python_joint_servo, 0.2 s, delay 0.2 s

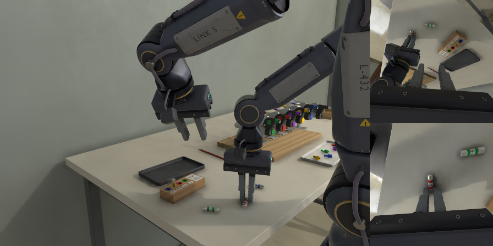R joints -61 58 -17 85 3 53 99, 365 162 13, 0 0 -100, 77 63 0, 9. L joints 17 -2 -6 105 15 67 -79, 391 300 198, 28 -47 -84, 76 64 -11, 30. Torso joints 420. Camera -138 646 391, 83 -50 -26, -53 -85 -3
right.servo_j([-1.069, 1.017, -0.304, 1.492, 0.049, 0.927, 1.721])
right.gripper.move(0.009)
left.servo_j([0.292, -0.041, -0.109, 1.824, 0.266, 1.164, -1.371])
left.gripper.move(0.030)
torso.move(0.420)

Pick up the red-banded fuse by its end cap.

right.servo_j([-1.060, 0.999, -0.298, 1.491, 0.054, 0.935, 1.712])
right.gripper.move(0.000)
